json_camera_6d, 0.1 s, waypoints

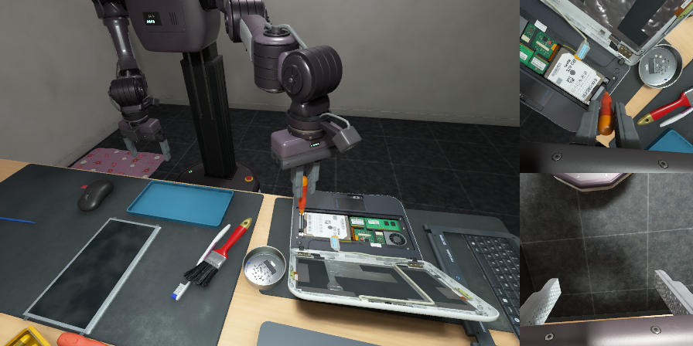R -353 -60 828, 4 78 63, 97 11 -20, 110. L 83 29 483, 6 81 59, -93 26 -27, 17. Camera 1227, -4 -78 -63
{"right": {"position": [-0.353, -0.060, 0.828], "rotation": [0.228, -0.617, 0.753, 0.973, 0.114, -0.201], "gripper": 0.110}, "left": {"position": [0.083, 0.029, 0.483], "rotation": [0.374, 0.527, -0.763, -0.926, 0.261, -0.273], "gripper": 0.017}}

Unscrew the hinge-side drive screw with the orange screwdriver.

{"right": {"position": [-0.353, -0.059, 0.828], "rotation": [0.228, -0.617, 0.753, 0.973, 0.114, -0.202], "gripper": 0.110}, "left": {"position": [0.083, 0.032, 0.486], "rotation": [0.367, 0.528, -0.765, -0.928, 0.257, -0.268], "gripper": 0.000}}
